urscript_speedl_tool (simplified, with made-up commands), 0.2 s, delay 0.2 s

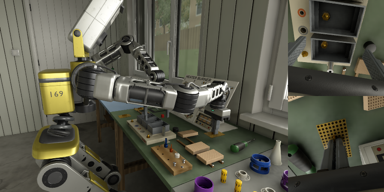R 334 348 729, 1 100 1, -36 -1 93, 3. L 65 306 820, 1 100 0, 95 -1 32, 110. Base. Camera 398, 0 23 97, 100 1 0

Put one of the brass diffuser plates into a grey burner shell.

right: speedl(in_tool([0.199, 0.148, -0.052, 0.01, -0.01, -0.03]), a=5)
right: rq_move(255)
left: speedl(in_tool([0.257, -0.038, -0.010, 0.00, 0.02, 0.93]), a=5)
left: rq_move(0)
set_base([0.000, 0.000, 0.00])
